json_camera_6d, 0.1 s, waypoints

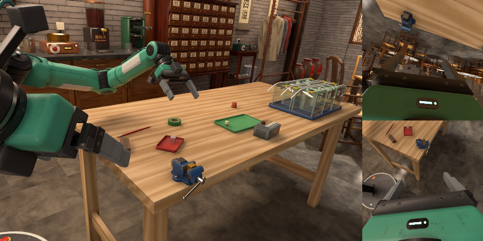R -130 44 332, 26 40 88, 96 2 -29, 110. L 9 -87 880, 45 82 -36, 72 -10 69, 110. Camera 448, 6 -93 -37
{"right": {"position": [-0.130, 0.044, 0.332], "rotation": [0.134, -0.916, 0.377, 0.956, 0.019, -0.292], "gripper": 0.110}, "left": {"position": [0.009, -0.087, 0.880], "rotation": [-0.528, 0.566, 0.633, 0.720, -0.097, 0.687], "gripper": 0.110}}

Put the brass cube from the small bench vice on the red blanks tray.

{"right": {"position": [-0.131, 0.044, 0.332], "rotation": [0.133, -0.917, 0.376, 0.956, 0.019, -0.293], "gripper": 0.110}, "left": {"position": [0.015, -0.074, 0.868], "rotation": [-0.370, 0.545, 0.753, 0.810, -0.208, 0.549], "gripper": 0.110}}
